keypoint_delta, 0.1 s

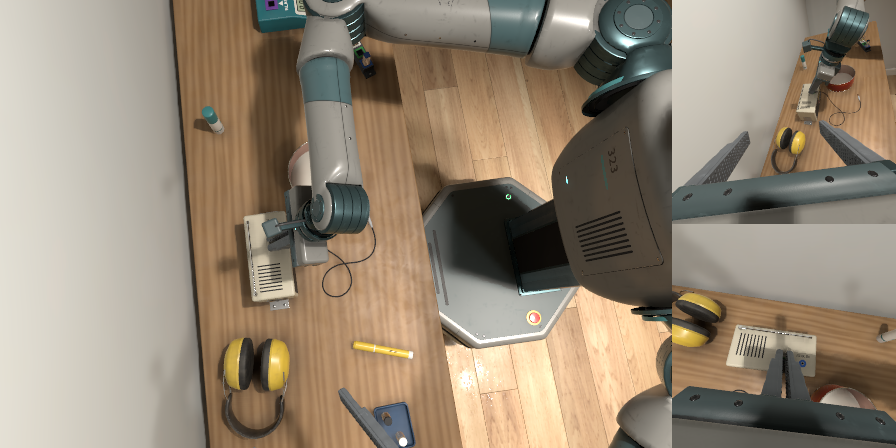R -115 895 131, -47 88 -6, -13 0 99, 6. L -42 672 -154, -52 67 53, 83 26 49, 128. Camera 1806, 0 98 18, 100 0 0

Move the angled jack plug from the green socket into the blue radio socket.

R501485500498499507500499494 L501499500500501500500500500
